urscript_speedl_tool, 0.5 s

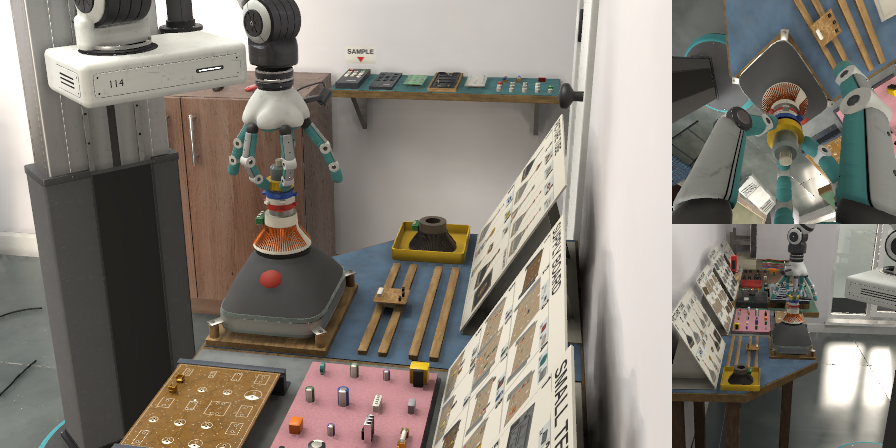R -103 462 1383, 0 100 0, -26 0 -96, 38, tips 0 -25 146, 89 -29 145, 17 23 145, -16 22 146, -89 -29 145. Base. Camera 710, -1 37 93, 100 2 0

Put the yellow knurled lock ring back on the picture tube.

speedl(in_tool([0.000, -0.001, 0.001, 0.00, 0.00, 1.92]), a=5)
rq_move(218)
set_thumb([0.000, 0.000, 0.000])
set_index([0.000, 0.000, 0.000])
set_middle([0.000, 0.000, 0.000])
set_ring([0.000, 0.000, 0.000])
set_little([0.000, 0.000, 0.000])
set_base([0.000, 0.000, 0.000])
